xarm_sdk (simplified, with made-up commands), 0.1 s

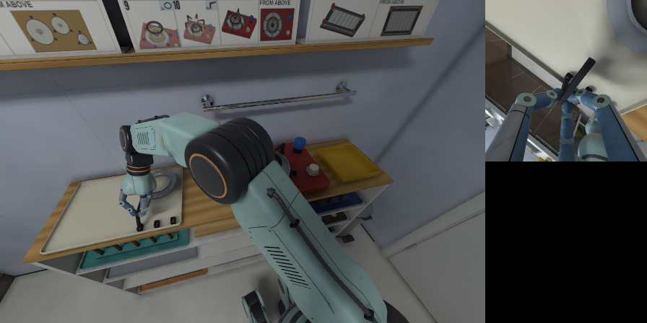R 438 388 79, -29 34 -89, -21 -93 -29, 3, tips 0 -14 146, 7 5 144, -4 5 145. Base. Head -23 45. Camera 58 179 584, 65 -27 -71, -39 -92 0
arm.set_servo_cartesian([437.6, 387.7, 79.0, -161.9, 19.8, -6.3])
arm.set_gripper_position(19)
arm.move_thumb(0.0, -13.9, 146.0)
arm.move_index(7.1, 4.7, 143.6)
arm.move_middle(-4.2, 4.7, 144.7)
base.move(0.0, 0.0, 0.0)
head.move(-22.7, 44.9)

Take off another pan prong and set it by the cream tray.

arm.set_servo_cartesian([439.6, 386.5, 78.6, -165.4, 17.7, -7.5])
arm.set_gripper_position(0)
arm.move_thumb(0.0, 1.9, 137.4)
arm.move_index(-6.0, -3.8, 134.6)
arm.move_middle(10.3, -7.8, 132.7)
base.move(0.1, 0.0, 0.0)
head.move(-22.5, 44.9)
